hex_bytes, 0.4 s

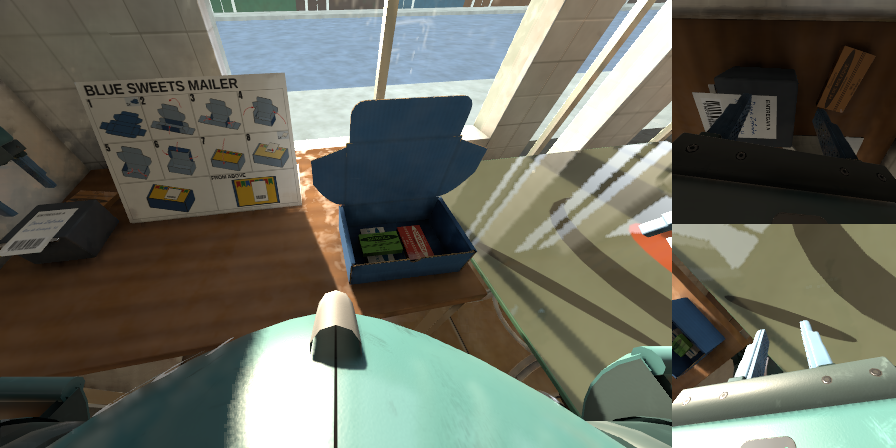R 513 271 216, -23 96 18, 91 28 -30, 40. L -629 304 344, 0 100 -1, 4 1 100, 77. Base. Head 0 49. Camera 416, 0 75 66, 100 0 0

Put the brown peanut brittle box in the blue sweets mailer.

800800800800800800A2D8008008008008008004D095FA64727800800
